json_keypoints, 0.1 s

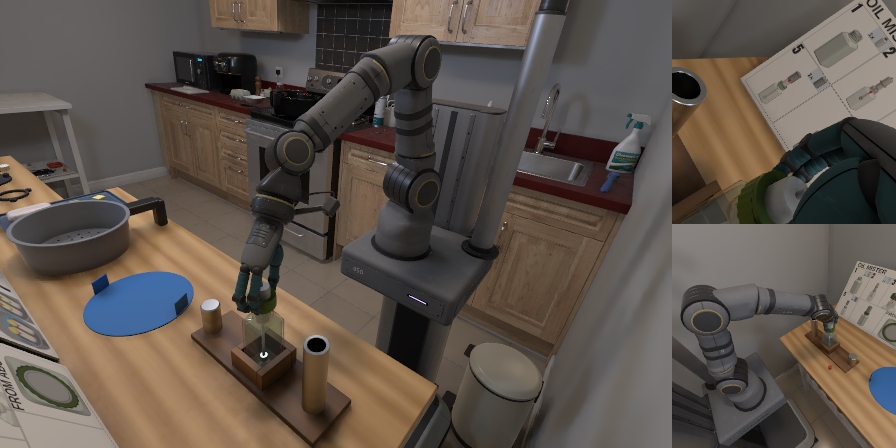R 498 -7 156, 0 0 -100, 96 29 0, 36, tips 13 16 104, 18 64 105, 3 65 105. Base. Camera 770 317 500, -72 -53 -46, -62 78 7
{"arm": {"points": [498.7, -7.2, 275.6, 471.2, -15.1, 155.7, 525.1, 1.2, 155.5], "thumb": [12.6, 15.5, 104.4], "index": [18.0, 64.1, 105.3], "middle": [3.3, 64.9, 105.1]}, "base": [0.0, 0.0, 0.000]}

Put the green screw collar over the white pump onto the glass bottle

{"arm": {"points": [498.8, -7.6, 268.1, 478.5, -13.4, 148.2, 518.0, -1.4, 148.1], "thumb": [13.6, 33.6, 100.4], "index": [17.7, 52.4, 103.3], "middle": [4.0, 57.0, 103.4]}, "base": [0.2, 0.3, 0.000]}
